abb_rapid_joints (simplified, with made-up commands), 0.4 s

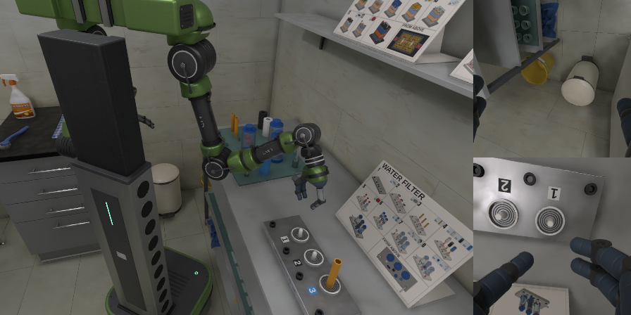R joints 83 7 120 -25 -97 -147, 88 -649 216, 2 3 -100, 59 81 3, 36, tips 0 -27 145, 12 26 146, -12 26 146. L joints 6 -32 144 -23 -109 -63, 300 255 157, 41 -17 -90, -51 78 -37, 126, tips 0 75 145, 12 -74 147, -12 -74 147. Torso joints 748. Base. Camera -696 -703 883, 77 32 -56, 40 -91 4
T_ROB_R: MoveAbsJ [83.0,7.3,120.4,-25.3,-97.2,-147.3], v10, fine, tool0;
T_ROB_R: g_MoveTo 35.9;
T_ROB_R: Set_thumb [0.0,-27.1,145.0];
T_ROB_R: Set_index [11.5,26.0,146.1];
T_ROB_R: Set_middle [-11.5,25.7,146.3];
T_ROB_L: MoveAbsJ [6.0,-31.9,143.6,-23.0,-108.8,-63.4], v10, fine, tool0;
T_ROB_L: g_MoveTo 126.1;
T_ROB_L: Set_thumb [0.0,75.2,145.4];
T_ROB_L: Set_index [11.5,-74.1,146.5];
T_ROB_L: Set_middle [-11.5,-74.1,146.5];
Set_torso [748.0];
Set_base [0.0,0.0,0.0];

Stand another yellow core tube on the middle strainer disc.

T_ROB_R: MoveAbsJ [63.8,-2.4,132.9,-26.4,-100.4,-146.8], v300, fine, tool0;
T_ROB_R: g_MoveTo 36.0;
T_ROB_R: Set_thumb [0.0,-26.9,144.9];
T_ROB_R: Set_index [11.5,26.1,146.0];
T_ROB_R: Set_middle [-11.5,25.8,146.2];
T_ROB_L: MoveAbsJ [6.1,-31.9,143.6,-23.0,-108.7,-63.5], v10, fine, tool0;
